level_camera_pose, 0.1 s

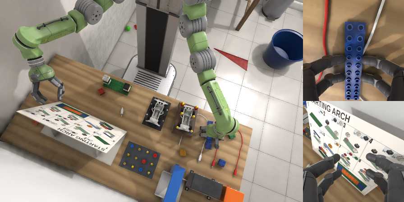R -395 833 307, 19 72 -67, -96 0 -27, 50, tips 18 -33 147, 18 33 147, -18 33 147, -18 -33 147. L 374 1090 198, 0 100 -1, -99 0 16, 27, tips 18 21 130, 18 -21 131, -18 -22 130, -18 22 130. Base. Camera 1088, 5 94 34, 100 -5 0
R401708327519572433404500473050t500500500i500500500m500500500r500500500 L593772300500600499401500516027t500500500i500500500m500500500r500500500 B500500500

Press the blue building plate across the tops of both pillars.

Rr500501500 L594772300500600499401500516011t500486492i500525485m500524486r500476486
